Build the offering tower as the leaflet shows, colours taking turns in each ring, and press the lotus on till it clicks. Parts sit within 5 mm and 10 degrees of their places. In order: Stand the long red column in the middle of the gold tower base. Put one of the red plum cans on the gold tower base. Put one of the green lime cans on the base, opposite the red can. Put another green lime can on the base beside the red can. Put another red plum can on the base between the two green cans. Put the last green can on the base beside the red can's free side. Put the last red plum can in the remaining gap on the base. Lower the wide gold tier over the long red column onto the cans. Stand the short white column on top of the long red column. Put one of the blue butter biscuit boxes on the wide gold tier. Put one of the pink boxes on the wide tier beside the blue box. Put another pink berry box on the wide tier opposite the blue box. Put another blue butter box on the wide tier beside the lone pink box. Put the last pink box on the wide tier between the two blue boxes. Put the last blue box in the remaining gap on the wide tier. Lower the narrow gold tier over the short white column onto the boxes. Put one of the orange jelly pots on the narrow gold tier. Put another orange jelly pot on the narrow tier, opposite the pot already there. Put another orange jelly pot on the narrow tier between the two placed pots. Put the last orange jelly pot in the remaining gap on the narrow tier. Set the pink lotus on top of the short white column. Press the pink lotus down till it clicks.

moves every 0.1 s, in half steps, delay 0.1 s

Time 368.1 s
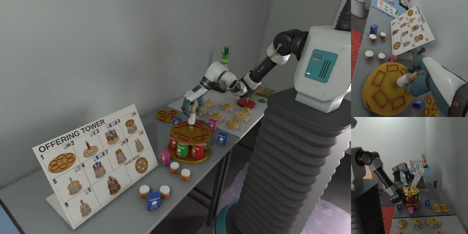C530 R527628480500600500406500467023t514527624i525567625m506565625r490543556l478542551e604615537

hold
hold
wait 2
R501502494
R501502492
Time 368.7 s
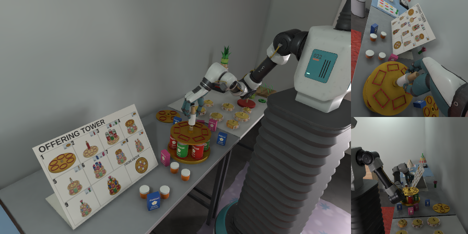C530 R527628480500600500406500467023t515527624i525567625m506565625r490543556l478542551e604615537

R501502492
hold
hold
Ri497488497
R504504498498502502500
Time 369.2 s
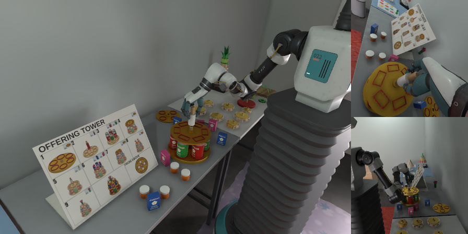C530 R527628479501600500406501467023t515527624i525567625m506565625r490543556l478542551e604616536

R506506499495502506500
R506510499493502505500
R506512499
R504514496
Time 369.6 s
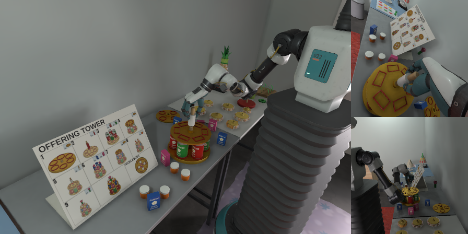C530 R527629480498600497405497468023t515527624i524567626m505565625r490543556l478542551e606615539

R502514496
R502514496
R502512496
R504514496
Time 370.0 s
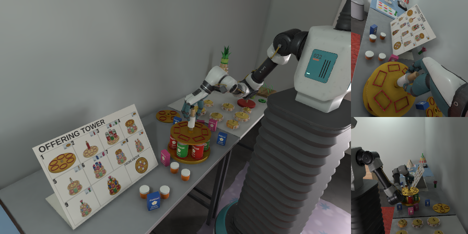C530 R527632480498600497405497468023t515527624i524567626m505565625r490543556l478542551e608616538

R504514496
R504514498
R502512498
R502512498
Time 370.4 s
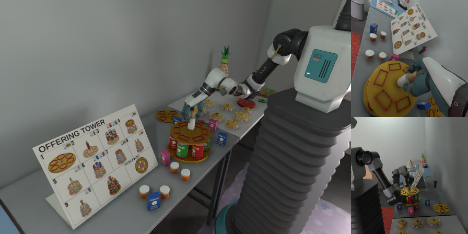C530 R527634480498600497405497468023t515527624i524567626m505565625r490543556l478542551e609617537

R502514496
hold
R504506496
hold
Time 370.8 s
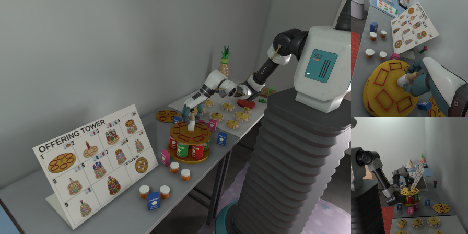C530 R527636479498600497405497468023t515527624i524567626m505565625r490543556l478542551e610617536

hold
Rt502513497i499492498m501495498
Rt500503500i500498500m500499500
Rt500498500i500502500m500501500
Rt500497500i500504500m499503500
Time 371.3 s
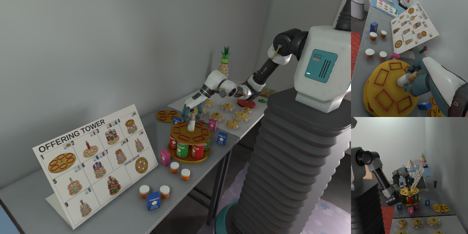C530 R527636479498600497405497468025t515526625i524568626m506566625r490543556l478542551e610617536

Rt500494500i499506500m500507500r500500501l500500501
Rt500493500i500506500m500508500r500498504l501498503
Rt500495500m501506500r500499503l501498505
Rt500498500i500501500r500498506l500499503
